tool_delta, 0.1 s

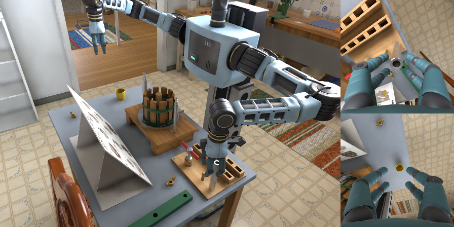R -319 442 1110, 0 100 0, -32 0 95, 38, tips 19 -27 131, 19 27 131, -19 26 131, -19 -26 131. L 159 614 546, 0 100 0, 7 0 -100, 34, tips 19 25 131, 19 -25 131, -19 -25 131, -19 25 131. Base. Camera 734, 2 59 81, 100 -4 0

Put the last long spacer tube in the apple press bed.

R500500500500500500499t500500500i500500500m500500500r500500500 L499498501500500500499t500500500i500500500m500500500r500500500 B500500500
